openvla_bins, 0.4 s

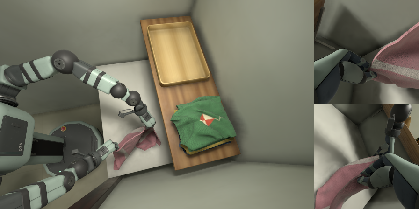R -216 206 746, 15 23 96, 68 -73 7, 0, tips 12 30 105, 15 42 105, 2 40 106, -11 38 102. L -49 113 799, -1 39 92, -71 -65 27, 0, tips 15 -30 105, 23 -41 105, 3 -39 105, -10 -38 102. Base. Camera 965, 10 -32 -94

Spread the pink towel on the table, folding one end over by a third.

119 112 95 141 114 108 0 128 128 128 128 128 128 128 128 128 128 128 128 124 111 88 118 138 134 0 128 128 128 128 128 128 128 128 128 128 128 128 128 128 128
